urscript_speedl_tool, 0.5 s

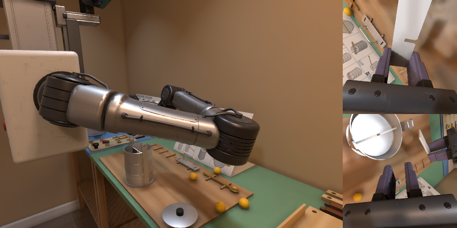R -78 229 807, -49 78 40, -35 -59 73, 20. L -143 301 974, 43 83 -36, -80 53 27, 31. Base. Camera 1331, -1 21 98, 100 3 0

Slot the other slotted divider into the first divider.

speedl(in_tool([0.002, 0.094, 0.073, -0.18, 0.03, -0.60]), a=5) # right
rq_move(201) # right
speedl(in_tool([0.040, -0.097, -0.011, 0.33, 0.06, 0.56]), a=5) # left
rq_move(190) # left
set_base([0.000, 0.000, 0.000])
